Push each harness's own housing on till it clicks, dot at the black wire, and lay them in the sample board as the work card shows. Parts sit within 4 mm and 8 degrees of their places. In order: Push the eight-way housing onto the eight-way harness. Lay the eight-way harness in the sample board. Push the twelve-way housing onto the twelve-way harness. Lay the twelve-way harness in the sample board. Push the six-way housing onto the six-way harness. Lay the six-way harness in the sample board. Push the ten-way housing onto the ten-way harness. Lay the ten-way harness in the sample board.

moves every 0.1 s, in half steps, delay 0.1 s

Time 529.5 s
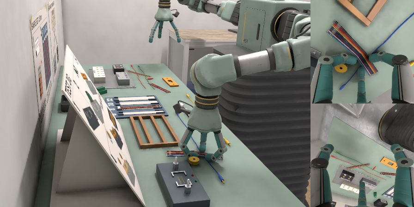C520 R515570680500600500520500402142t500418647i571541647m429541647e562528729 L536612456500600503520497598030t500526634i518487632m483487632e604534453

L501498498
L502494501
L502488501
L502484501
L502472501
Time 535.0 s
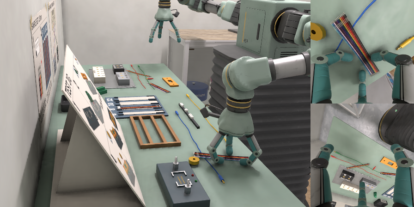C520 R515570680500600500520500402142t500418647i571541647m429541647e562528729 L555612452499600502510498600045t500530633i526484633m474485632e623535450

Lt500491500i490506500m510506500
Lt500497498i500502498m500502498
Lt500495496i500504496m501504496
Lm500505497
Lt500495498i500505499
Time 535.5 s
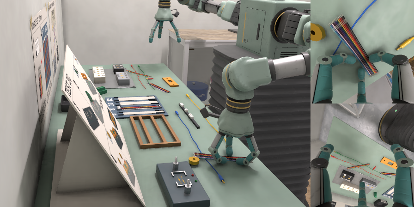C520 R515570680500600500520500402142t500418647i571541647m429541647e562528729 L555612452500600503510497599034t500526633i519486632m480486631e623535450

Li501505499m500505499
hold
hold
L503496500
L502492501
L500484503i499503499m501503499
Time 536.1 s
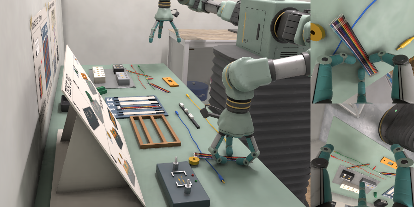C520 R515570680500600500520500402142t500418647i571541647m429541647e562528729 L555612452500600503510497599034t500527633i520486631m480486631e623535450

L499472504
L495448509500498500500
L490424520500494500500
R502498501 L477412545502490501500e478474503
L462414572502488501500e459468503
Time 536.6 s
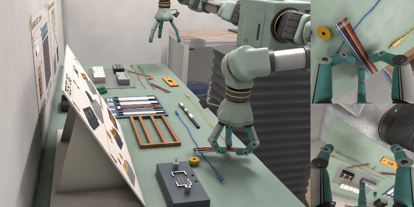C520 R515570680500600500520500402142t500418647i571541647m429541647e562528729 L554604454499600503508497600034t500527633i520486631m480486631e624534450

L449432597502486501500e435464508
L441454611500484500500e420468511
L435476622500484500500
L434488626502484501500
L433494628502486501500
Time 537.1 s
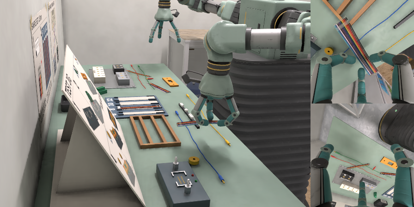C520 R515570680500600500520500402142t500418647i571541647m429541647e562528729 L542594473499600503498497600034t500527633i520486631m480486631e613528452

L433496628502486501500
L433502628503486500500
L433508628503484502500
L435524625503484502500
L438540617503486502500
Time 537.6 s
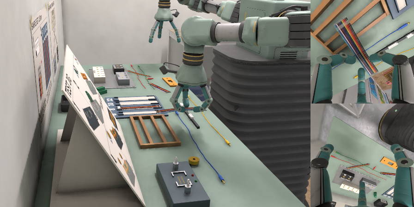C520 R515570680500600500520500402142t500418647i571541647m429541647e563528729 L528594498498600503488496599034t500527633i520486631m480486631e591526458

L449556597502488501500
L461566576502490501500
L475562551
L485550532
L494530518
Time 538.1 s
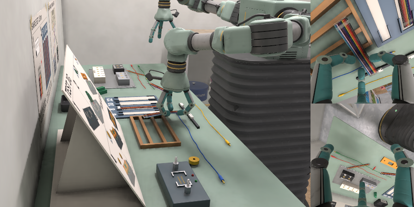C520 R515570680500600500520500402142t500418647i571541647m429541647e563528729 L519605515497600504481496598034t500527633i520486631m480486631e574532467

hold
hold
hold
L501498498
hold
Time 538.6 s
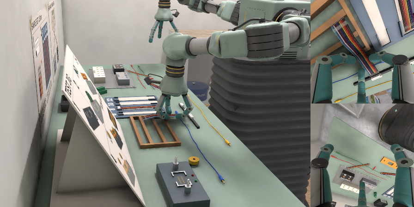C520 R515570680500600500520500402142t500418647i571541647m429541647e563528729 L518608516497600504481495598034t500527633i519486631m480486631e572535468

hold
hold
hold
hold
L502498497
hold
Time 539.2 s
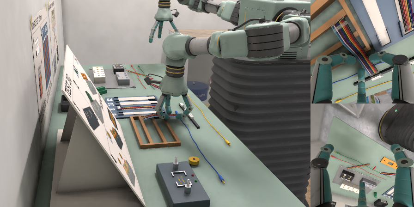C520 R515570680500600500520500402142t500418647i571541647m429541647e563528729 L518608516497600504481495598034t500527633i519486631m480486631e572535468

hold
hold
hold
hold
L506498502502498501500
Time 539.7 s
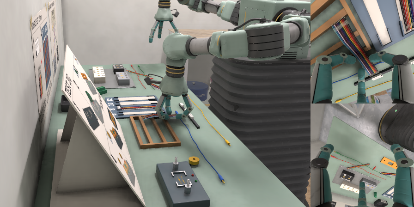C520 R515570680500600500520500402142t500418647i571541647m429541647e563528729 L518608516497600504481495598034t500527633i519486631m480486631e572535468

L510498503503498502500
L515500504
L515500504503498502500
hold
hold
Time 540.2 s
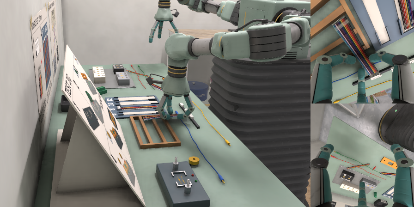C520 R515570680500600500520500402142t500418647i571541647m429541647e563528729 L520609517496600506480494598034t500527633i519486631m480486631e574535467

hold
hold
hold
L504500498
L507500498
hold
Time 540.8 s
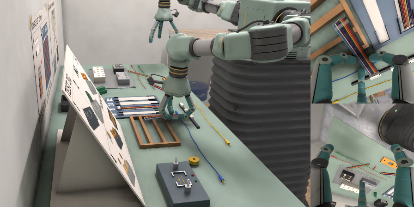C520 R515570680500600500520500402142t500418647i571541647m429541647e563528729 L520609517495600506479493598034t500527633i519486631m480486631e574535467

L506498499
L506498499
hold
L506498499
L506498499
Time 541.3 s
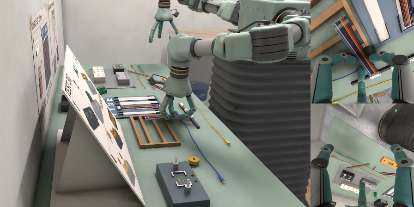C520 R515570680500600500520500402142t500418647i571541647m429541647e563528729 L521609517495600506479493598034t500527633i519486631m480486631e575536466

L506498499501500498500
L504500501501500496500
hold
hold
hold
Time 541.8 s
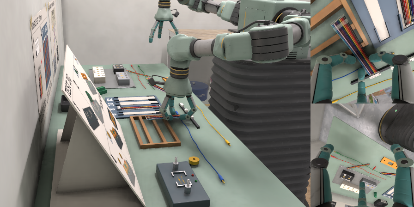C520 R515570680500600500520500402142t500418647i571541647m429541647e563528729 L522609517497600506479493598034t500527633i519486631m480486631e574536467

hold
hold
L506498499
hold
L508498499
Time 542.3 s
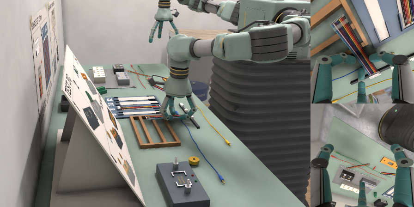C520 R515570680500600500520500402142t500418647i571541647m429541647e563528729 L522609517497600506479493598034t500527633i519486631m480486631e574536467

L508498499501500498500
hold
hold
L503498500500500500500
hold
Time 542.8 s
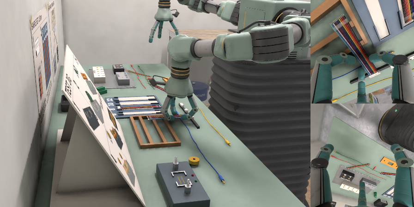C520 R515570680500600500520500402142t500418647i571541647m429541647e563528729 L523609517498600507479493598034t500527633i519486631m480486631e575536466

hold
L500484503501500493500
L501470506502500484500
L499454514507490472500
L500446526509476466500
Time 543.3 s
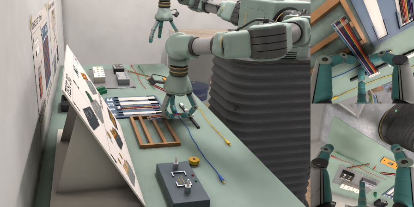C520 R515570680500600500520500402142t500418647i571541647m429541647e563528729 L523607517503600507479493597034t500527633i519486631m480486631e574535467

L500450536509454472500
L501458544508434481500
L506470548505420491500
L506478551502412497500
L506484551501410498500
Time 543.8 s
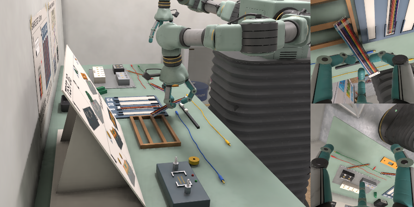C520 R515570680500600500520500402142t500418647i571541647m429541647e563528729 L523599525513598516444494583034t500527633i519486631m480486631e569532471

L505486552500408500500
L505490552500408500500
L504492554502408501500
L505496555502408501500
L505496555503408500500
